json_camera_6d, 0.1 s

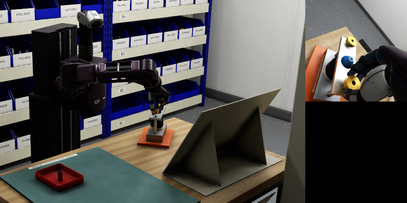R 12 33 1892, -4 95 31, 52 -25 82, 18, tips 12 22 104, 21 52 106, 4 53 105, -9 36 47, -18 35 42. Base. Camera 759, 4 -95 -31
{"arm": {"position": [0.012, 0.033, 1.892], "rotation": [-0.855, -0.194, 0.481, 0.517, -0.247, 0.819], "gripper": 0.018, "thumb": [0.012, 0.022, 0.104], "index": [0.021, 0.052, 0.106], "middle": [0.004, 0.053, 0.105], "ring": [-0.009, 0.036, 0.047], "little": [-0.018, 0.035, 0.042]}, "base": [0.000, 0.000, 0.000]}

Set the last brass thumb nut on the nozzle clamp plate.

{"arm": {"position": [0.012, 0.034, 1.891], "rotation": [-0.854, -0.195, 0.481, 0.518, -0.247, 0.819], "gripper": 0.003, "thumb": [0.015, 0.039, 0.099], "index": [0.018, 0.043, 0.103], "middle": [0.005, 0.046, 0.102], "ring": [-0.009, 0.036, 0.047], "little": [-0.018, 0.035, 0.042]}, "base": [0.000, 0.000, 0.000]}
